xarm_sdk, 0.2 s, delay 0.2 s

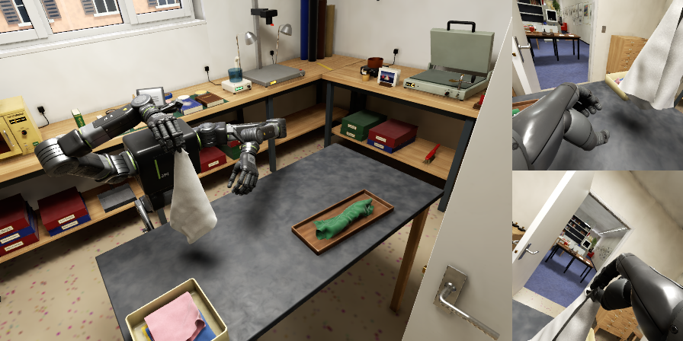R 520 -80 418, 69 1 -72, 72 -3 69, 0, tips 11 45 122, 19 52 125, 5 56 126, -13 48 122, -27 50 110. L 501 79 186, 0 -72 -70, -97 17 -17, 38, tips 15 -20 124, 21 -73 125, 4 -73 125, -12 -74 122, -28 -75 109. Base. Camera 1292 -344 823, -70 47 -54, 59 80 -8
right.set_servo_cartesian([519.7, -80.1, 417.6, 136.2, -1.3, 89.2])
right.set_gripper_position(0)
right.move_thumb(11.3, 44.8, 121.9)
right.move_index(19.4, 51.8, 124.7)
right.move_middle(4.6, 56.0, 126.1)
right.move_ring(-12.7, 47.9, 121.7)
right.move_little(-27.4, 50.0, 109.7)
left.set_servo_cartesian([500.8, 78.6, 186.0, -166.3, -44.1, -109.5])
left.set_gripper_position(335)
left.move_thumb(14.6, -20.0, 124.2)
left.move_index(20.9, -72.7, 125.0)
left.move_middle(4.3, -73.0, 125.2)
left.move_ring(-12.3, -73.5, 122.0)
left.move_little(-28.0, -75.5, 109.1)
base.move(0.0, 0.0, 0.0)

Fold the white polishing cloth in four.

right.set_servo_cartesian([521.0, -77.7, 418.3, 140.5, -7.0, 85.7])
right.move_thumb(19.0, 71.1, 107.5)
right.move_index(19.9, 35.2, 116.8)
right.move_middle(4.2, 44.3, 120.3)
right.move_ring(-12.7, 47.8, 121.7)
left.set_servo_cartesian([500.8, 78.7, 186.0, -166.2, -44.2, -109.5])
left.set_gripper_position(336)
left.move_thumb(14.8, -19.9, 124.2)
left.move_index(20.9, -72.8, 124.9)
left.move_middle(4.4, -72.8, 125.2)
left.move_little(-28.0, -75.6, 109.1)
base.move(0.0, -0.1, 0.0)
